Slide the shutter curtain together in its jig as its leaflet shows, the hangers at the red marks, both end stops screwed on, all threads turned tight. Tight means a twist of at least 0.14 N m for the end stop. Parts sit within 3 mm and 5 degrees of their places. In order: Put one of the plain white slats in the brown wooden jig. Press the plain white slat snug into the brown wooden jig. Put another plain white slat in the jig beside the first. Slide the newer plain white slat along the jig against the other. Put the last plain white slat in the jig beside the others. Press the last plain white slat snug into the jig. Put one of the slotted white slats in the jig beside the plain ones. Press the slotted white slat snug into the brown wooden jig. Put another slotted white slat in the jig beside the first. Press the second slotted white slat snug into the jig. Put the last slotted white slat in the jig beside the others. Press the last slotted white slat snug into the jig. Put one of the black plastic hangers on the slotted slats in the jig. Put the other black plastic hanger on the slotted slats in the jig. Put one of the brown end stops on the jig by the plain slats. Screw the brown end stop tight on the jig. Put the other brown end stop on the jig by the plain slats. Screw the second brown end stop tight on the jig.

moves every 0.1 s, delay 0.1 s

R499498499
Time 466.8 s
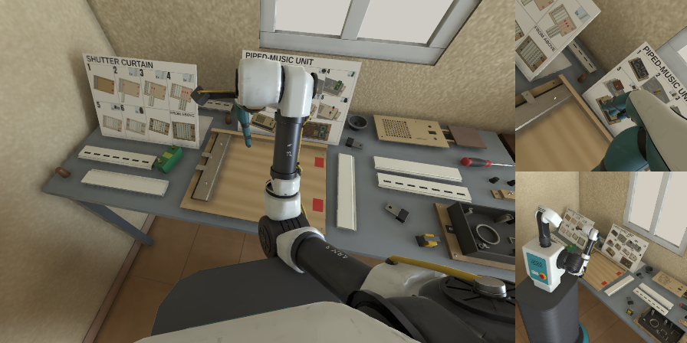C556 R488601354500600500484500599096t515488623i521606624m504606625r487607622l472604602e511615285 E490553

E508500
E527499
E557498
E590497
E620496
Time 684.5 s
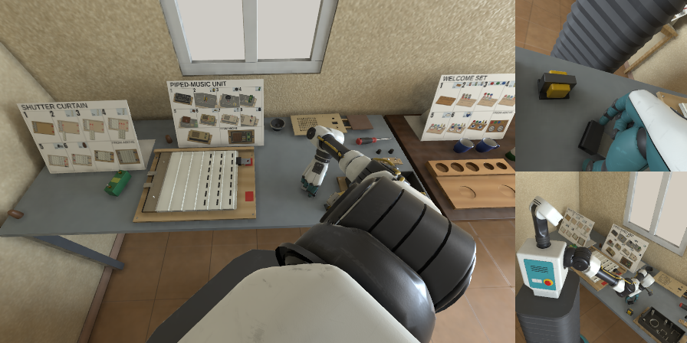C554 R553687361500600499449499414033t515514625i515580625m506543574r490540566l479539560e565604313 E458554

Rt500505500i500495500
Rt500506500
Ri500495500
Rt500504500i500495500
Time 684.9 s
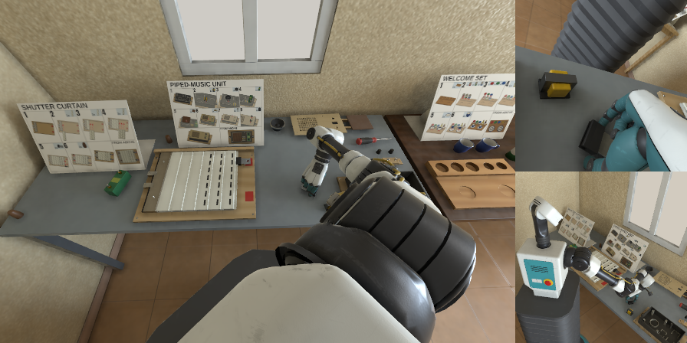C554 R553688361500600500449500414026t515518625i515576625m506543574r490540566l479539560e565605313 E458554

Rt500504500i500495500
Rt500504500i500495500
Rt500503499i500497499
Rt501509498i501491498m500500498r500500498l500500498
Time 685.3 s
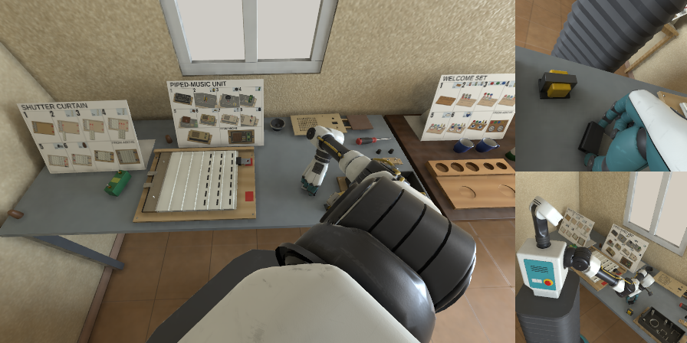C554 R553687361500600500449500414022t515521625i515573626m506543574r490540566l479539560e565605313 E458554

Rt501515496i502485496m500500497r500500497l501500497
Rt501517496i502483496m500500497r500500497
R499497499t501517496m500500497r500500497l501501497
R499492499m500500497r500500497
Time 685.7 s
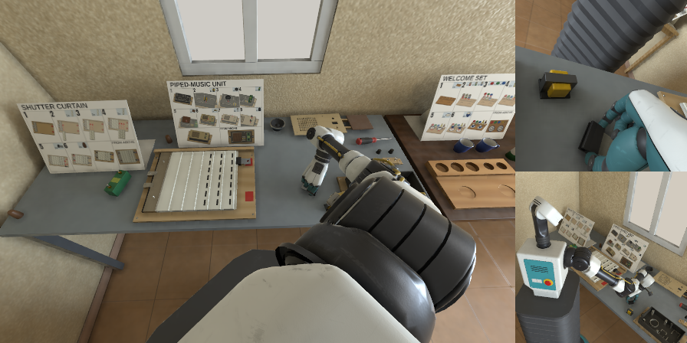C554 R553687361500600500449500414020t515522624i515572625m506543571r490540563l479539557e565605313 E458554

R499485499m500500497r500500497l500500498
R500477499m500500497r500500497l500500498
R500472499
R500473498m500500497r500501497l500501498
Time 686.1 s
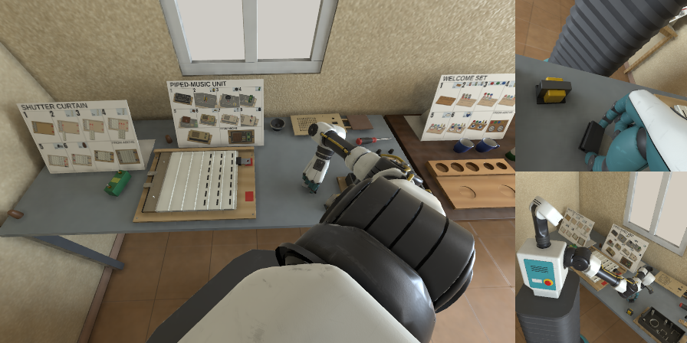C554 R553680361500600500450500414020t515522624i515572625m506543567r490540559l479540554e572599313 E458554

R499479498
R499487499m500500497l500501498
Rm500501498r499501499
R499498499
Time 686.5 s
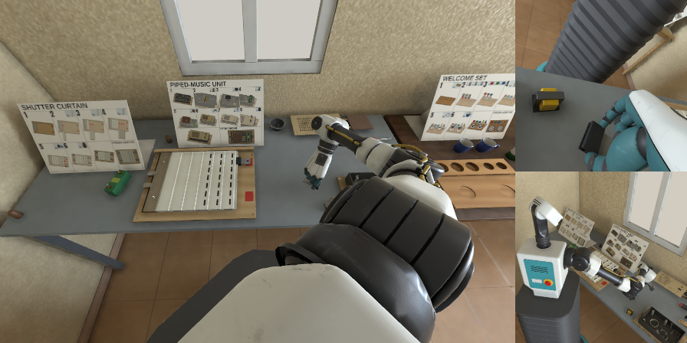C554 R553674361500600500449500414020t515522624i515572625m506544564r490541557l478541552e576594313 E458554

hold
Rm500501499r500501499l500501499
R496500498501505499500
R491502496501510498500
R485504494502518497500
